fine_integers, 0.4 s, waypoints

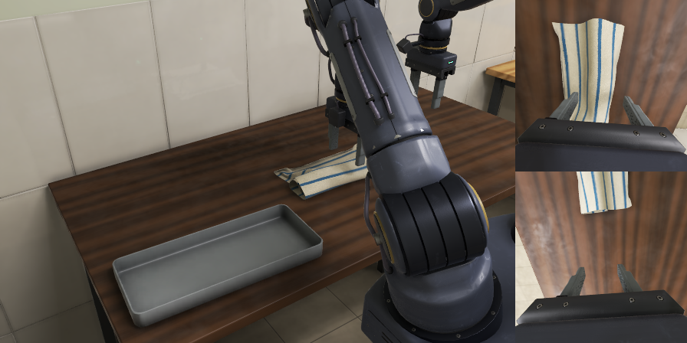R 526 -264 140, 0 0 -100, 100 6 0, 60. L 501 -15 72, 0 0 -100, -100 -5 0, 84. Base. Camera -273 611 603, 77 -39 -51, -47 -88 -3
52557,-26370,14012,-21569,-22828,5,5998,50115,-1493,7174,22759,-21639,-62,8362,0,0,0

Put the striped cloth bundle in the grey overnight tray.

52577,-26343,14013,-21573,-22821,21,5998,50157,-1353,2755,22882,-21574,81,8362,-4,-2,0
